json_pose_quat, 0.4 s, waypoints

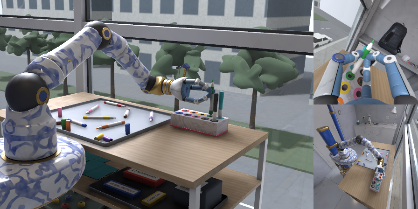R 687 -129 923, 30 -95 1, -95 -30 -1, 6, tips 0 -16 146, 6 7 142, -5 7 143. Base. Camera -383 -937 1222, 68 69 -25, 71 -70 2
{"arm": {"position": [0.687, -0.129, 0.923], "rotation": [0.416, 0.565, -0.421, 0.575], "gripper": 0.006, "thumb": [0.000, -0.016, 0.146], "index": [0.006, 0.007, 0.142], "middle": [-0.005, 0.007, 0.143]}, "base": [0.000, 0.000, 0.000]}

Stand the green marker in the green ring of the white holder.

{"arm": {"position": [0.687, -0.128, 0.913], "rotation": [0.411, 0.564, -0.425, 0.576], "thumb": [0.000, 0.005, 0.134], "index": [-0.011, -0.006, 0.128], "middle": [0.013, -0.008, 0.127]}}
